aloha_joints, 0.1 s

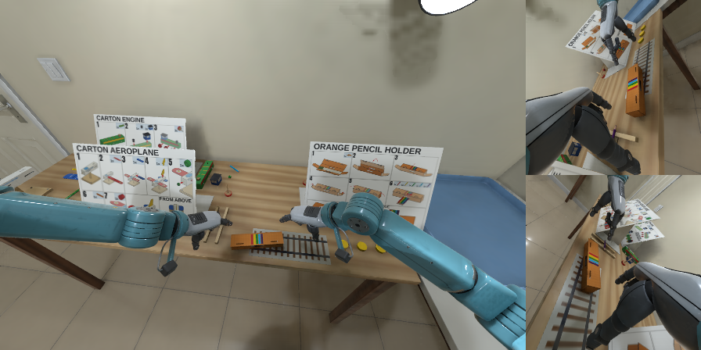R joints 43 39 -50 116 49 -61 -7, 466 -92 81, 18 2 -98, 47 88 10, 71, tips 15 -12 123, 15 105 124, 6 43 74. L joints 103 56 -128 128 22 -34 59, 436 168 80, 18 2 -98, -65 75 -10, 72, tips 15 12 123, 15 -105 124, 7 -44 74. Torso joints 286. Base. Head 3 41. Camera 160 4 569, 75 4 -66, 5 -100 0
[1.804, 0.979, -2.242, 2.233, 0.378, -0.598, 1.026, 0.74, 0.015, 0.012, 0.123, 0.015, -0.105, 0.124, 0.007, -0.044, 0.074, 0.747, 0.676, -0.873, 2.023, 0.848, -1.069, -0.119, 0.74, 0.015, -0.012, 0.123, 0.015, 0.105, 0.124, 0.006, 0.043, 0.074, 0.286, 0.000, 0.000, 0.000, 0.050, 0.720]

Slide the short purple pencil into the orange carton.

[1.800, 0.977, -2.237, 2.229, 0.383, -0.608, 1.036, 0.72, 0.015, 0.007, 0.124, 0.015, -0.100, 0.125, 0.007, -0.044, 0.074, 0.747, 0.676, -0.873, 2.023, 0.848, -1.069, -0.119, 0.72, 0.015, -0.007, 0.124, 0.015, 0.100, 0.125, 0.006, 0.043, 0.075, 0.286, 0.000, 0.000, 0.000, 0.050, 0.719]
